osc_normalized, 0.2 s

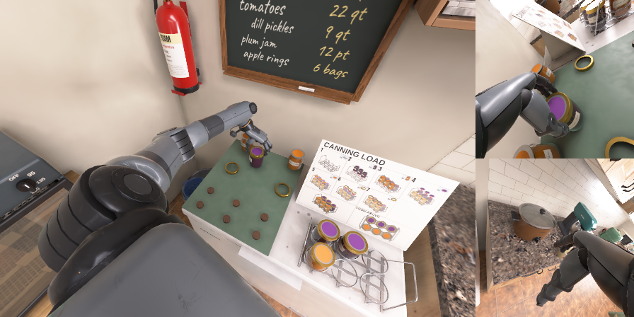R 430 -499 443, 2 -1 -100, 82 -57 2, 96, tips 17 -13 122, 29 106 123, 6 107 125, -18 107 121. L 633 372 108, 0 1 -100, -49 87 1, 69, tips 17 -4 123, 27 -89 125, 6 -90 124, -14 -43 56. Base. Camera 111 51 740, 50 43 -75, 65 -76 0

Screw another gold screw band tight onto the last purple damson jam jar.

[0.000, 0.000, 0.000, 0.000, 0.000, 0.000, -1.00, 0.000, 0.000, 0.000, 0.000, 0.000, 0.000, 0.000, 0.000, 0.000, 0.000, 0.000, 0.000, -0.002, -0.002, 0.018, 0.000, 0.000, 0.000, -0.54, -0.004, 0.024, 0.000, 0.001, -0.028, -0.001, 0.000, -0.025, -0.002, 0.000, 0.003, 0.007, 0.000, 0.000, 0.000]
